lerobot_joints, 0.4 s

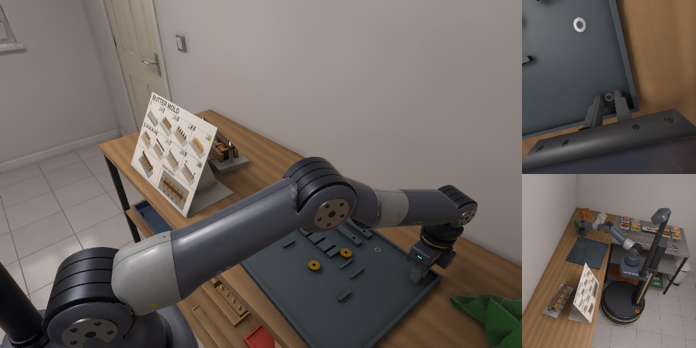R joints 24 78 26 0 76 72, 673 -270 20, 0 0 -100, 99 -11 0, 22. Torso joints 575. Base. Camera 71 -359 649, 55 61 -57, 75 -67 0
{"j1.pos": 23.8, "j2.pos": 78.0, "j3.pos": 26.0, "j4.pos": 0.0, "j5.pos": 76.0, "j6.pos": 72.2, "grip.pos": 20, "t1.pos": 574.9, "forward.pos": 0.0, "left.pos": 0.0, "turn_left.pos": 0.0}

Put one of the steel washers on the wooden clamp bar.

{"j1.pos": 23.8, "j2.pos": 78.1, "j3.pos": 26.0, "j4.pos": 0.0, "j5.pos": 75.9, "j6.pos": 72.3, "grip.pos": 11, "t1.pos": 574.8, "forward.pos": 0.0, "left.pos": 0.0, "turn_left.pos": 0.0}
